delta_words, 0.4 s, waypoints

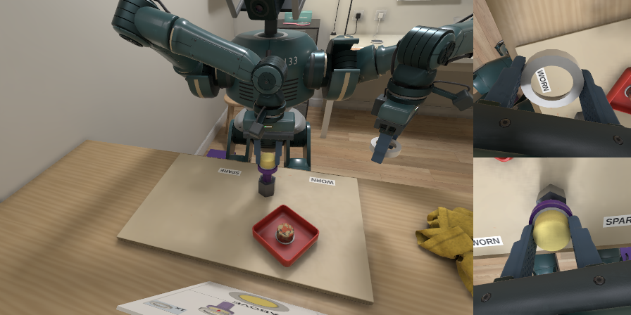R 58 378 476, 1 100 0, -99 0 16, 36. L 305 329 430, 0 100 0, -69 0 -72, 58. Base. Camera 509, -3 61 79, 100 5 0

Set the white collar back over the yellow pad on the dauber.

R right 0 open 16 L close 10 B500500500
